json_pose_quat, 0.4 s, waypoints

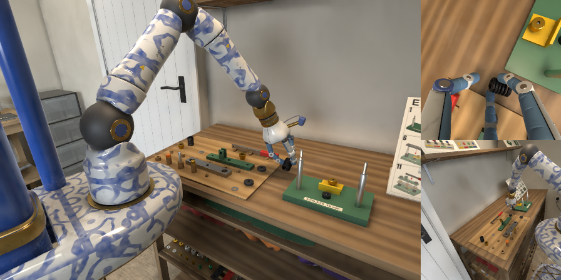R 590 -130 66, 34 -27 -90, -94 -14 -32, 35, tips 0 -32 147, 20 11 152, -20 10 151. Base. Camera -104 -559 464, 59 72 -38, 76 -65 -6
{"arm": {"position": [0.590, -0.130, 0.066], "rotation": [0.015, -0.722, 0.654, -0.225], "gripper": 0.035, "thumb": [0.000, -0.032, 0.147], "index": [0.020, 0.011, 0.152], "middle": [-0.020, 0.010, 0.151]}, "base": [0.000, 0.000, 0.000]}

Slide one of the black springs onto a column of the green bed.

{"arm": {"position": [0.602, -0.132, 0.070], "rotation": [0.071, -0.589, 0.723, -0.353], "gripper": 0.020, "thumb": [0.000, -0.031, 0.147], "index": [0.014, 0.009, 0.150], "middle": [-0.013, 0.009, 0.150]}}
